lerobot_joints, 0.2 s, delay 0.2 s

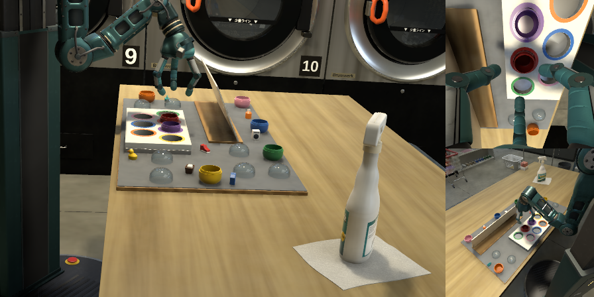R joints -50 -6 136 -27 -98 -147, 291 177 136, 0 0 -100, -99 -10 0, 66, tips 0 -41 152, 36 21 153, -35 20 152. Torso joints 716. Base. Camera 1205 -1396 560, -41 86 -31, 89 45 8
{"j1.pos": -50.1, "j2.pos": -6.4, "j3.pos": 135.9, "j4.pos": -26.7, "j5.pos": -97.6, "j6.pos": -147.1, "grip.pos": 44, "thumb_x.pos": 0.0, "thumb_y.pos": -41.0, "thumb_z.pos": 152.4, "index_x.pos": 35.8, "index_y.pos": 20.7, "index_z.pos": 152.6, "middle_x.pos": -35.5, "middle_y.pos": 20.5, "middle_z.pos": 152.3, "t1.pos": 716.1, "forward.pos": 0.0, "left.pos": 0.0, "turn_left.pos": 0.0}

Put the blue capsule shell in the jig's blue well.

{"j1.pos": -47.7, "j2.pos": 13.2, "j3.pos": 131.9, "j4.pos": -27.3, "j5.pos": -111.0, "j6.pos": -155.8, "grip.pos": 45, "thumb_x.pos": 0.0, "thumb_y.pos": -40.2, "thumb_z.pos": 152.4, "index_x.pos": 35.0, "index_y.pos": 20.5, "index_z.pos": 152.5, "middle_x.pos": -35.7, "middle_y.pos": 21.0, "middle_z.pos": 152.2, "t1.pos": 716.0, "forward.pos": 0.0, "left.pos": 0.0, "turn_left.pos": 0.0}
